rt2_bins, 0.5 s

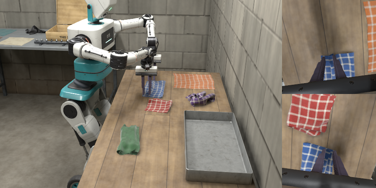R 412 -59 28, 1 1 -100, -98 -18 -1, 26. L 381 180 28, 1 0 -100, 98 18 1, 26. Base. Camera 914 -1910 876, -25 88 -41, 96 28 0

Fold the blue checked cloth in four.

0 129 128 120 128 130 128 203 130 128 120 128 130 128 203 128 128 128
